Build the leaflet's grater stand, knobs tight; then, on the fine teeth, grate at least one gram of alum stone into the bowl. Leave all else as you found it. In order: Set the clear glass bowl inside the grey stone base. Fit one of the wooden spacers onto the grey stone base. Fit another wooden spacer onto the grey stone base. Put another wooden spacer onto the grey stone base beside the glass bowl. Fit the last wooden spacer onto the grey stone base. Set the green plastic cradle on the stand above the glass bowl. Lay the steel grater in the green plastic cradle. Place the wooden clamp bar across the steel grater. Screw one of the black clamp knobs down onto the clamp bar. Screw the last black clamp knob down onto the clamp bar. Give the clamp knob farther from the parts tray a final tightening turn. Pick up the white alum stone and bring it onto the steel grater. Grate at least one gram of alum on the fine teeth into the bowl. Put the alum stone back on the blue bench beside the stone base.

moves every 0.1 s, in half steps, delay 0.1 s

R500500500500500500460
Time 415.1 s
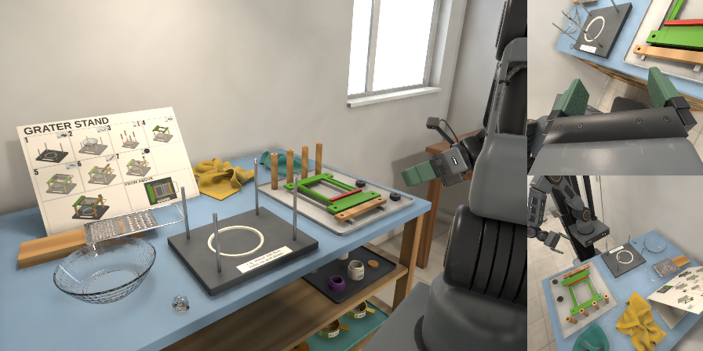C521 R581575434410543510528539588094e594496376

R494498498506498498460
R484494493514494497460
R467486486528488491500
R449478479543480486460
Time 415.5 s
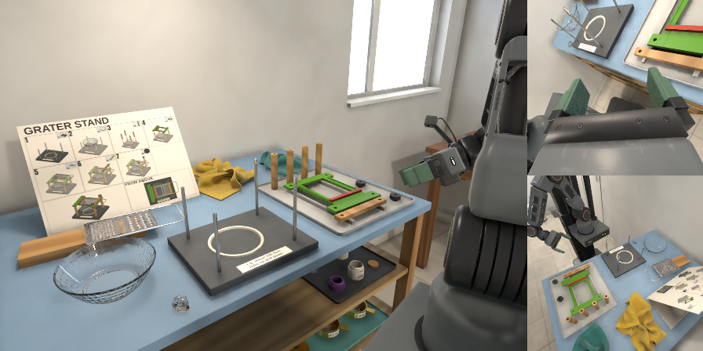C521 R578574433411544510526532591087e593495375

R431472472557470483462
R420466466569464479500
R414464464573462478500
R412462463573460476500
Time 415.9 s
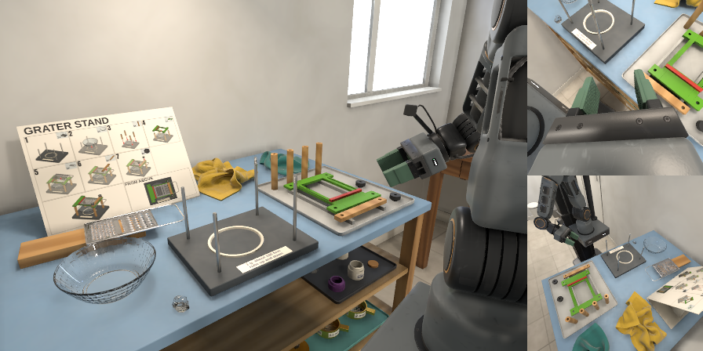C521 R562567426415551512504484599051e583489361

R414464466571456476500
R412466463571454476500
R410472461571454476500
R410478461567452475500
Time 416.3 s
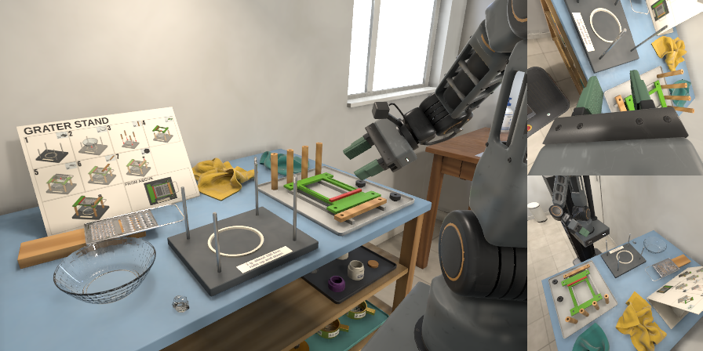C521 R543560418421559515468438571044e576488340

R408486461567450473500
R408494463565450473500
R404498461563446473500
R406500461562446471500
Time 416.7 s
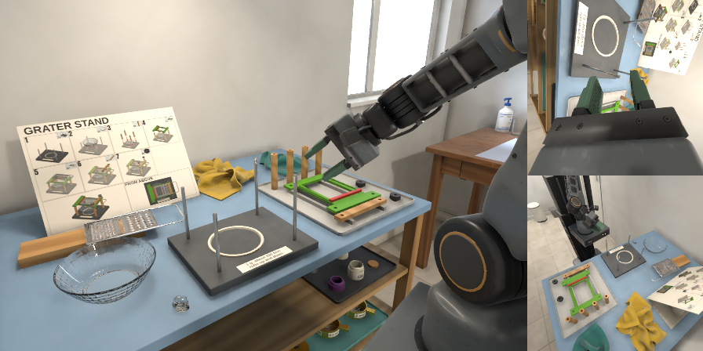C521 R525558410426565518439424523044e582490327

R406500461562444471500
R404500461560442471500
R404502461558440471500
R404502461558440471500
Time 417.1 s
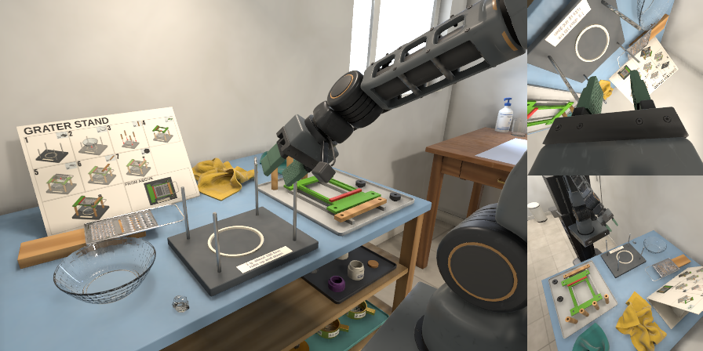C521 R502559400434573520428448454044e589490332

R406506461556440471500
R406516463552438469500
R410530463550436466500
R414542466550436468500
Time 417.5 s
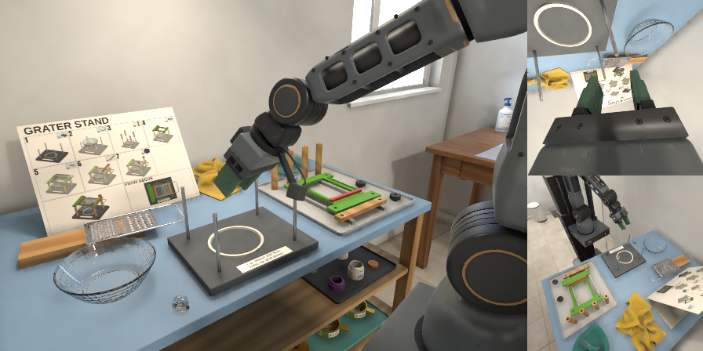C521 R482561392442578522453491412044e582488344

R416550466548434468500
R418554466546434466500
R420556466544432466500
R420558468542432466500
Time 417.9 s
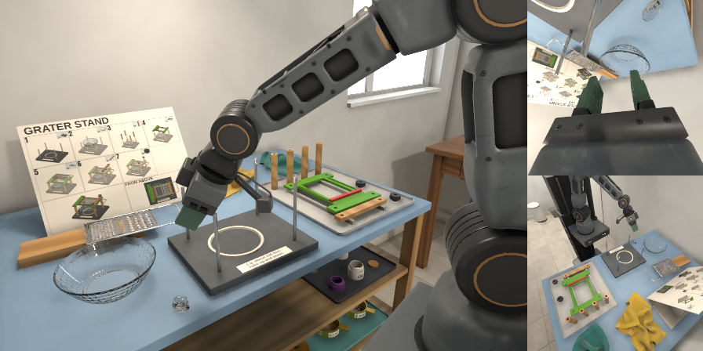C521 R464572384451583525505531405044e563489351

R421558470540434466500
R423558470536436468500
R433556477529444473500
R447552485521456479500
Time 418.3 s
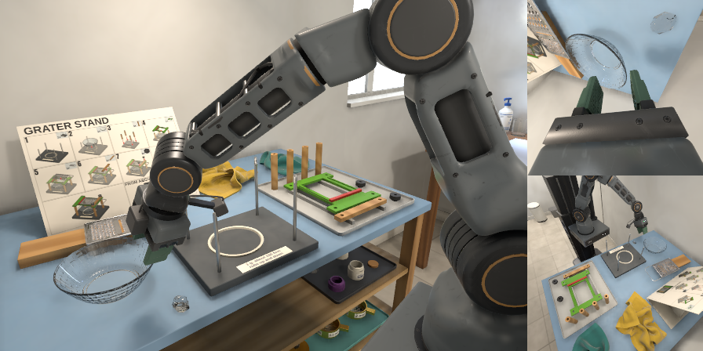C521 R447584377459587527557547433044e542496353

R464542494513474487500
R480530501506488494500
R492516504
R498504502
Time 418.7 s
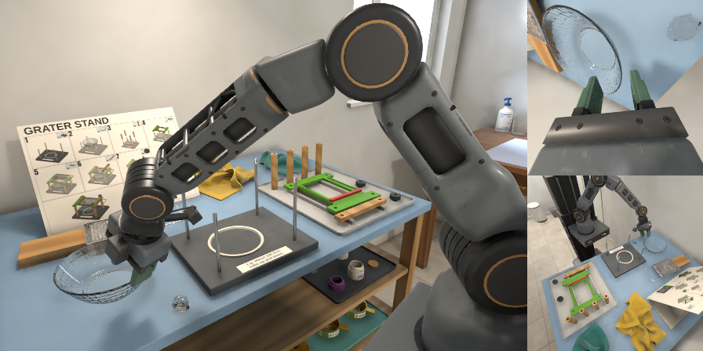C521 R441592376462588528572547448044e531503353

hold
hold
R500502502
R500508504
R498516506
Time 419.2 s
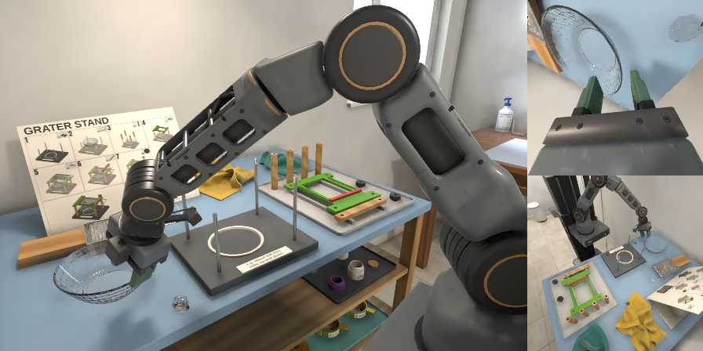C521 R440593376462588527571547448044e530503353

R496530508
R493540512
R493542514500498500500
R493538512
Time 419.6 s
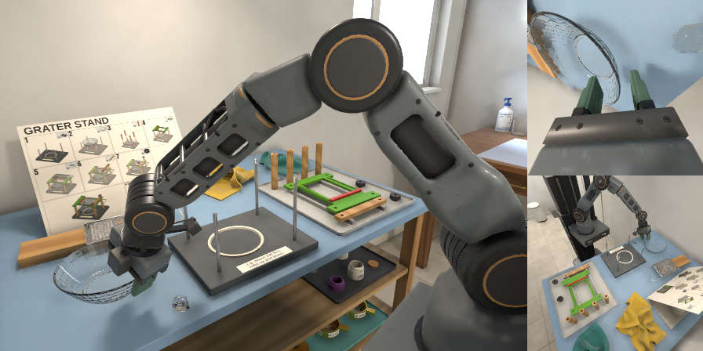C521 R439600378462588527571547448044e527506354

R494528508
R496516504
R498504502
hold
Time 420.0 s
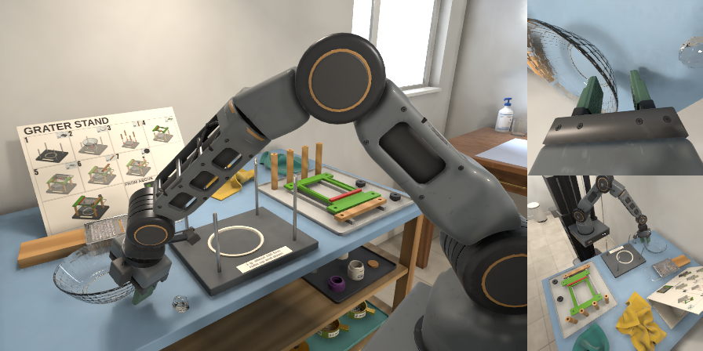C521 R438605380462588527572547449044e523509356

R500500500
hold
R500500500500500500460
R500500500500500500460
R500500500500500500460
hold
R500500500500500500463
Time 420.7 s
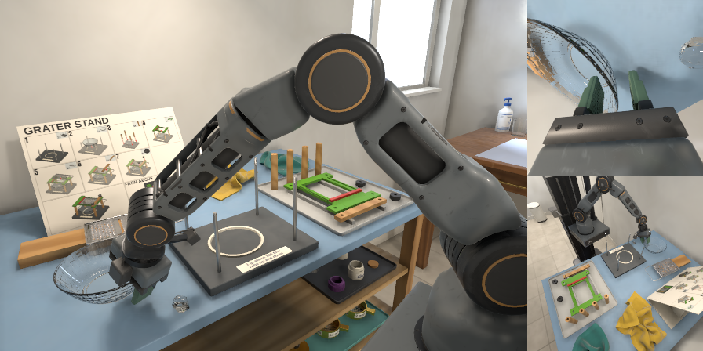C521 R438605380462588527572547449037e523510356

hold
hold
hold
hold
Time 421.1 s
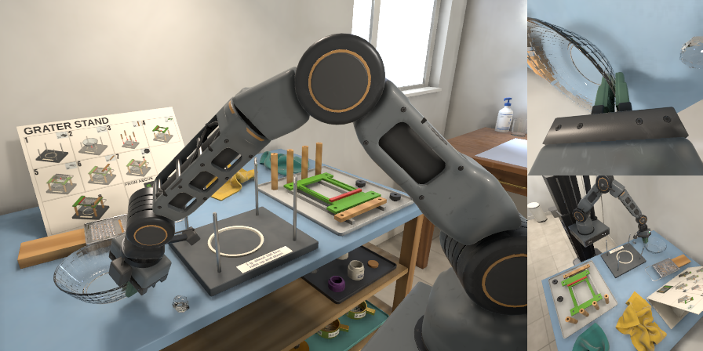C521 R438605380461588527572547449006e523510356

hold
R502500500
R502492500
R502480500498502498500
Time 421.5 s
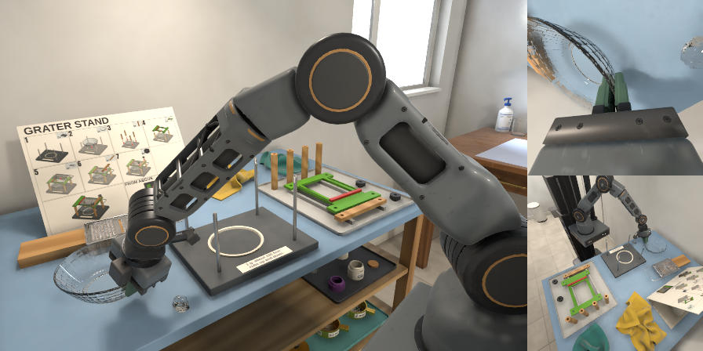C521 R438605380461588528572548449005e523509356

R504460502
R506436504502504502500
R512414507502506502500
R516402509502508502500
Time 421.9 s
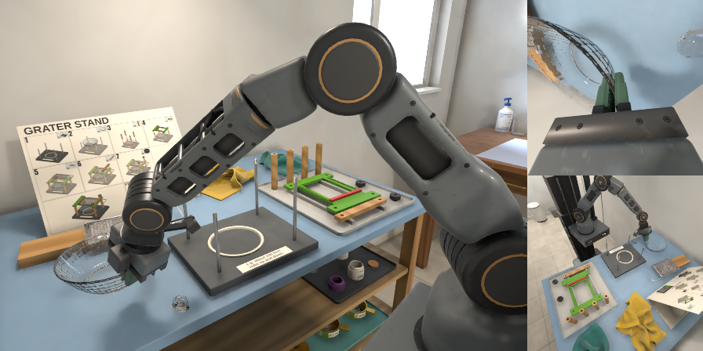C521 R439597380463589527571546447005e527506355

R521398511502510502500
R525400513500510502500
R533412518500510502500
R541426522502510502500
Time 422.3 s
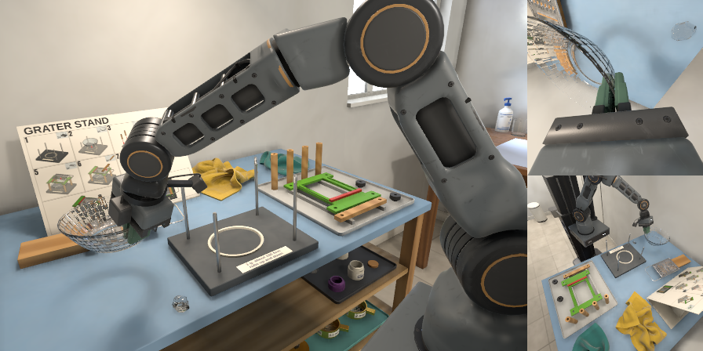C521 R444576382465589530567546442005e538499354

R557448529502512502500
R572466536502512500500
R584482542502510500500
R590492545502510502500
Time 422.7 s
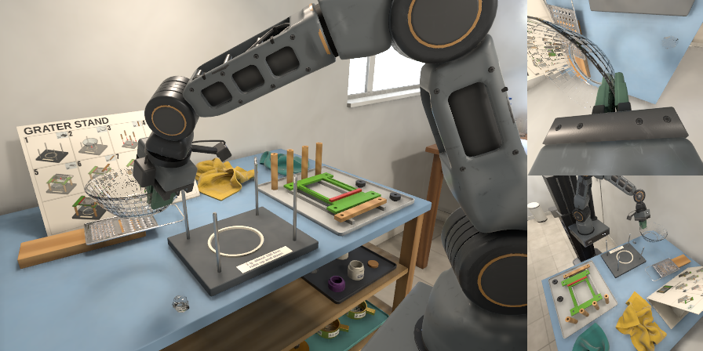C521 R456564389468589532562546436005e550493353

R592500545502512502500
R592504545502512500500
R588512545502510500500
R580522540502510500500
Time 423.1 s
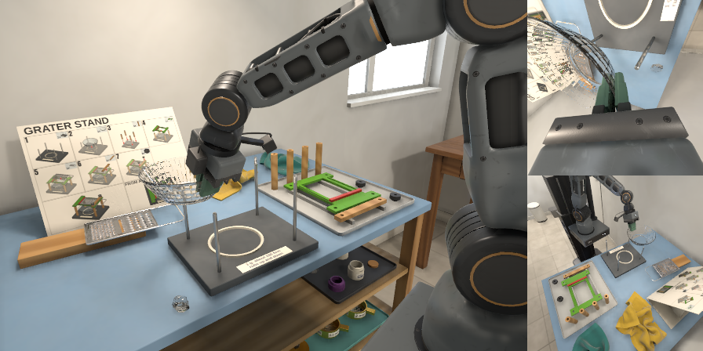C521 R476564398470589535556546431005e564489352

R564540531502510500500
R547558522502506500500
R527570513502504500500
R514574507
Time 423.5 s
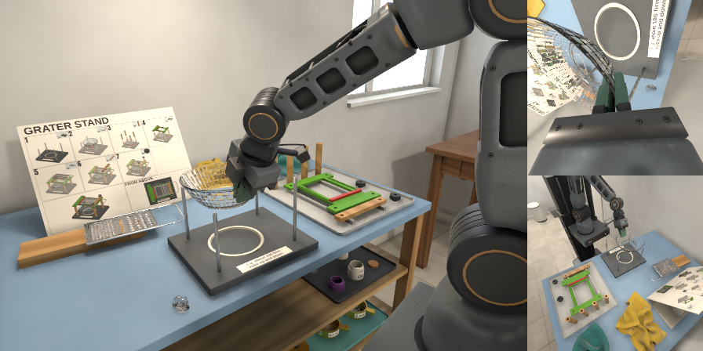C521 R490573406473589537552546428005e569488351

R504568502
R502560500502500502500
R500542500
R500522500
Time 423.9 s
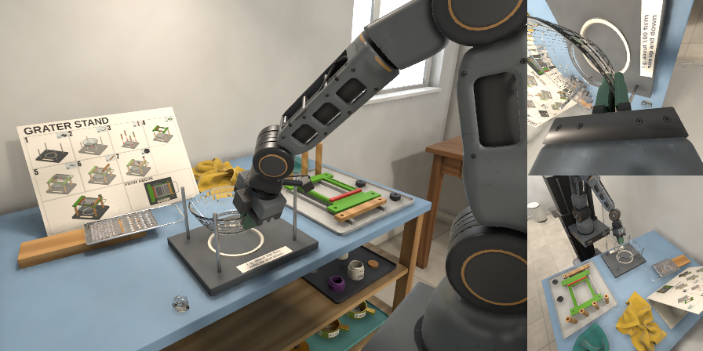C521 R492589407473589538551546428005e561490356

R500508500
hold
hold
hold
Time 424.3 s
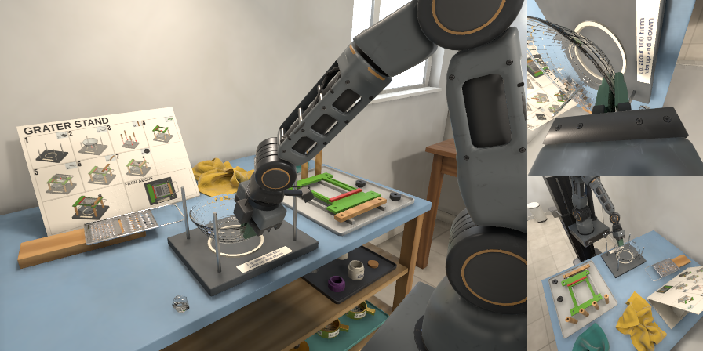C521 R492592407473589538551546428005e559491357

hold
hold
R502494502
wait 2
R500496500504500502500
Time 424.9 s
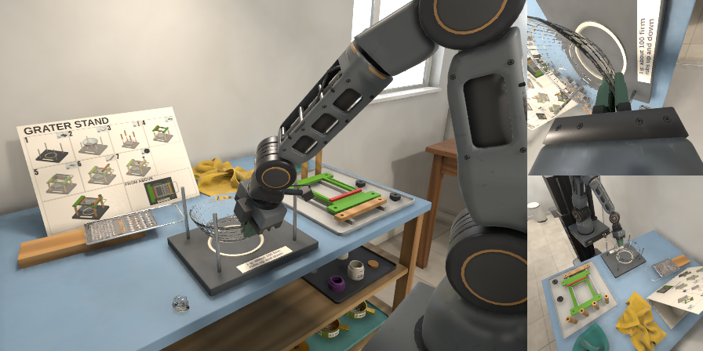C521 R492592407473589538551546428005e559490357

hold
R500498500
R504508500
R510516501
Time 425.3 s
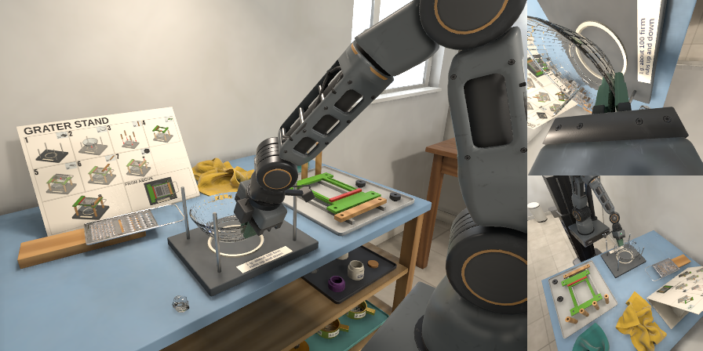C521 R492592407473588539551547428005e559490357

R510518501
R506518498
hold
hold
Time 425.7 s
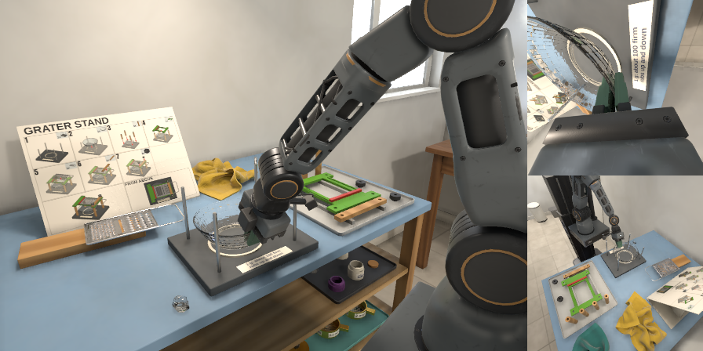C521 R494597406473588539551547428005e557491358

hold
hold
R500498502
R500502502
R500504502
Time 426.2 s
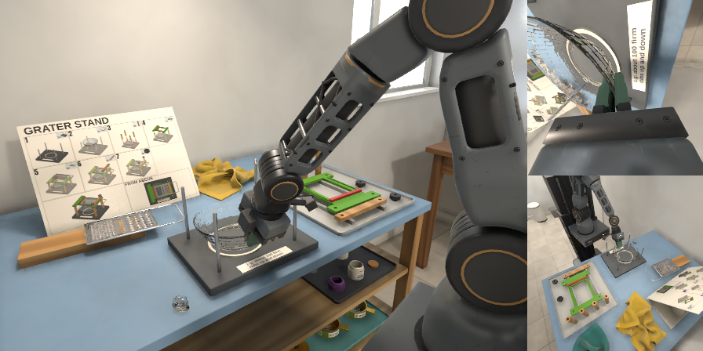C521 R494597407473588539551547428005e557491358

R500506500
R502508500
R500508500
R500496500
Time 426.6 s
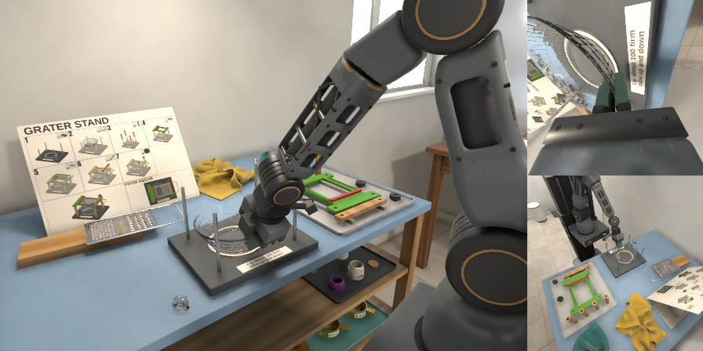C521 R494599407472588539551548429005e556492359

hold
hold
hold
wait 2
R500500502498500500533
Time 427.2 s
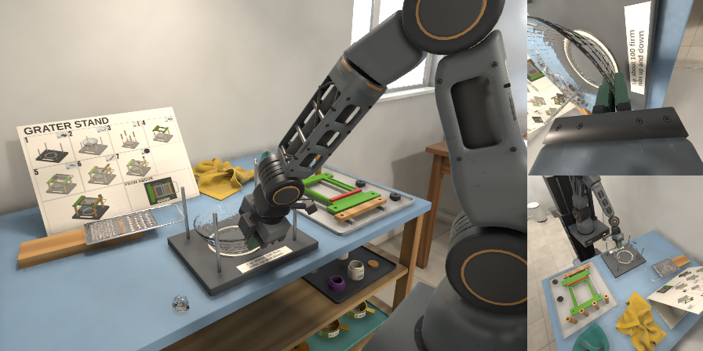C521 R494599407473588539551548428005e556492359

hold
hold
hold
hold
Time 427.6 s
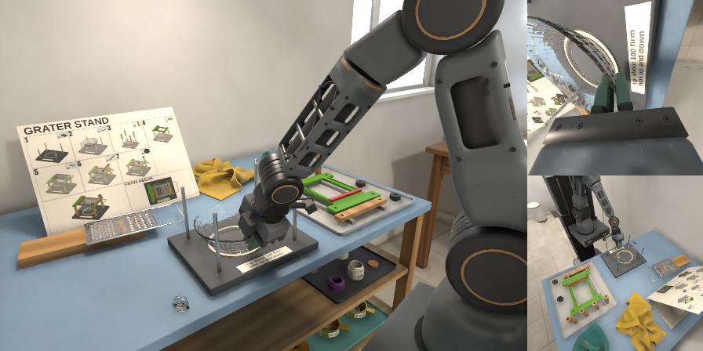C521 R494599407473588538551547428013e556492359

hold
hold
hold
R502498498
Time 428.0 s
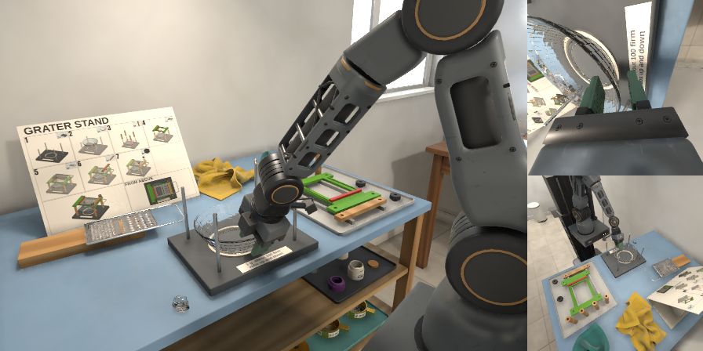C521 R494599407473588538551547428038e556492359

R502490496
R504480494
R508464490500506502500
R512452491496514506500
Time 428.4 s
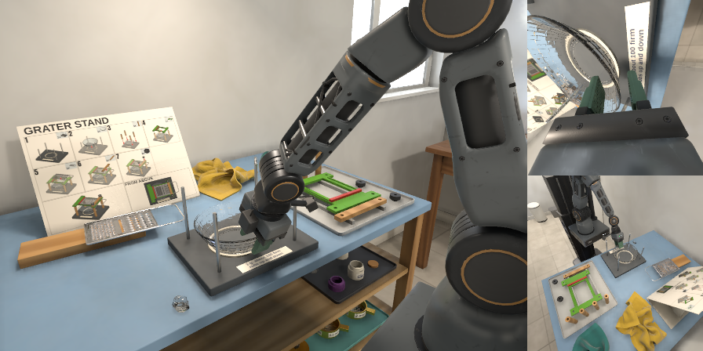C521 R494597406473588538551547428038e558491358

R514448497489530513500
R516450505483548519500
R513458515479564525500
R511464523477576529500
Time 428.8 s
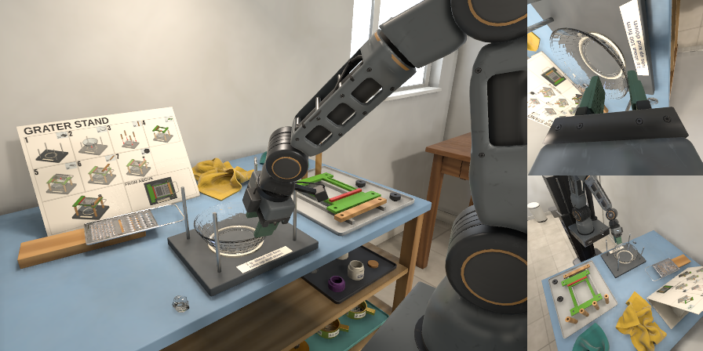C521 R497586405473589538529545415038e567489353

R511466527474580531500
R511466529474582533500
R511466527476582531500
R511466527476580531500
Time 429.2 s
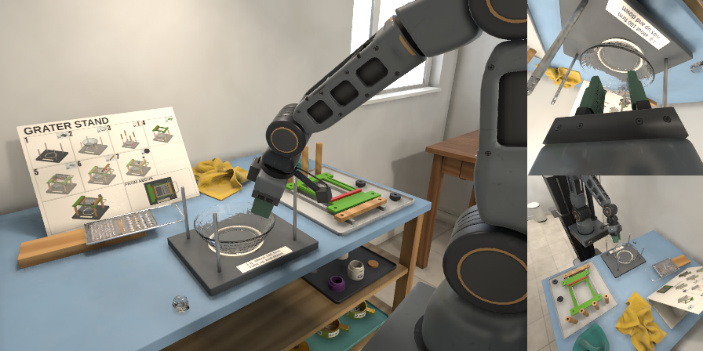C521 R500578411474590536465526410038e570488351

R511466527476580531500
R511466527476582531500
R511468527477582529500
R511468527477582529500
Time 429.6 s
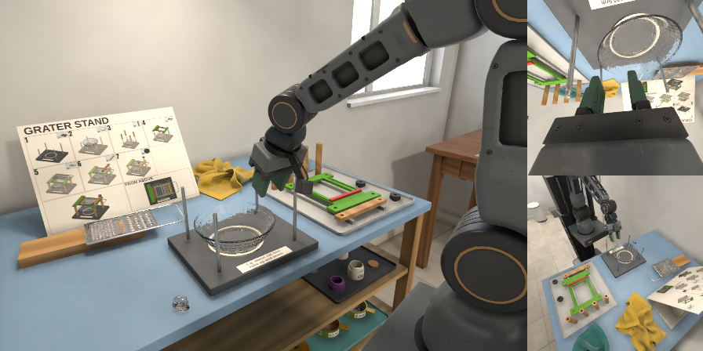C521 R502571416476590535415498447038e572488351

R511466527478584531500
R511466527479584529500
R511470529479584529500
R512476531479582529500
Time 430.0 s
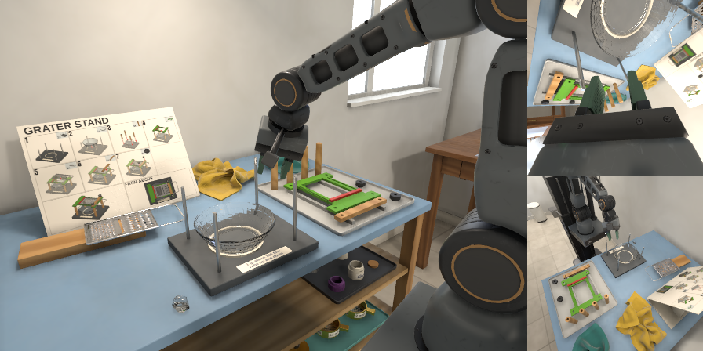C521 R504563422478591534404473510038e572488351

R514482533479584529500
R514490537479584529500
R514496541479584529500
R516500541479586527500
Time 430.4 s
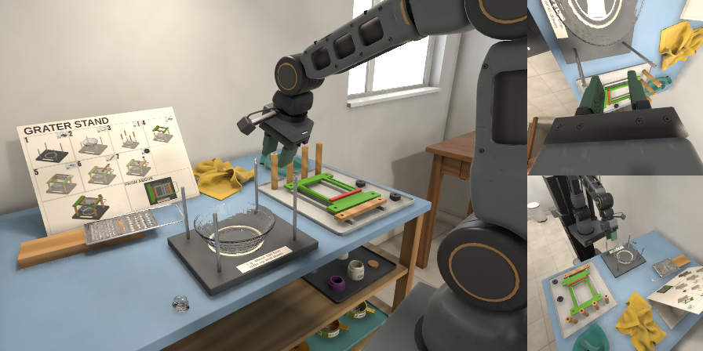C521 R507559430479592532438462569038e571488353

R518500541481586527500
R516500541481584527500
R516500541481584527500
R516500541483584525500
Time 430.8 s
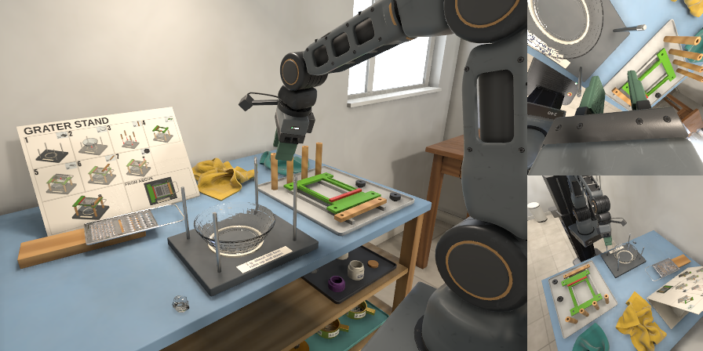C521 R511559439480593531501469595038e568489358

R516500537483576521500
R512500531485564519500
R509500520491546514500
R505500512496530508500
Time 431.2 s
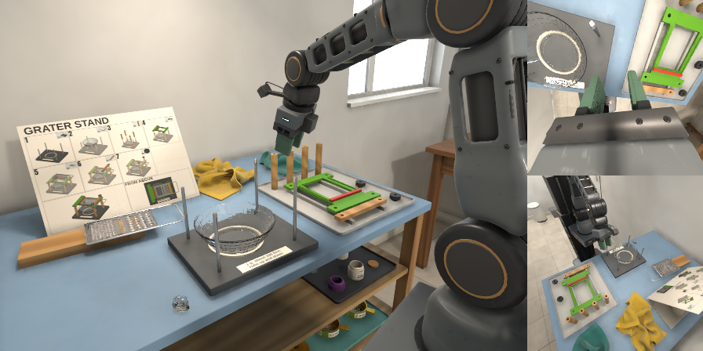C521 R513559446482594529553484584038e566490363

R502500506498514504500
hold
hold
hold
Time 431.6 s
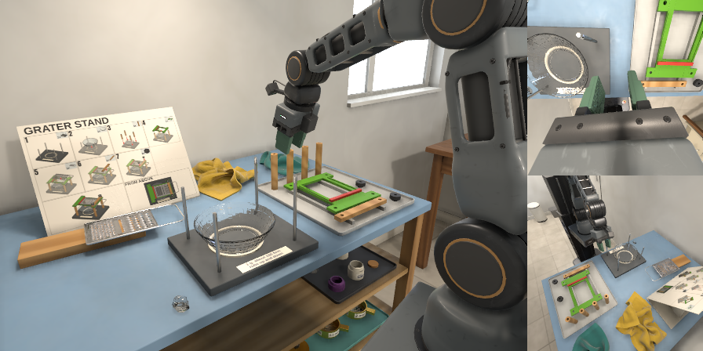C521 R514559449482594529569491572038e566491364

hold
hold
R500502498
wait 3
B502500495
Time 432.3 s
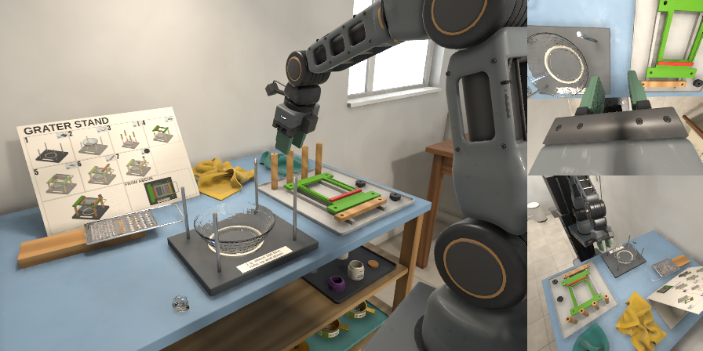C521 R514559448482594529568490572038e566490364

B507500480
B513500462
R500502504 B517499451
B517499453
